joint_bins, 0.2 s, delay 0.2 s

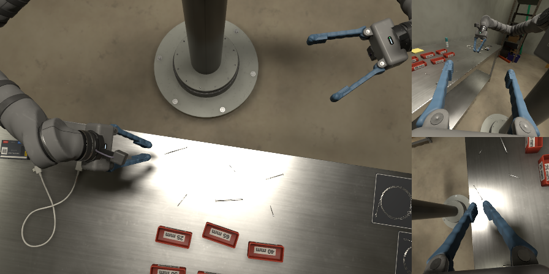R joints 17 72 -17 117 -108 87 -59, 443 -307 941, 16 53 -83, 90 -42 -9, 13. L joints 10 37 0 117 -90 92 -85, 414 141 1054, 1 -99 -12, -100 -1 -1, 124. Camera 568 -181 1808, -12 3 -99, 32 95 -1

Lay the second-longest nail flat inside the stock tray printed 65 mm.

156 113 92 127 97 150 109 27 128 128 128 128 128 128 128 255
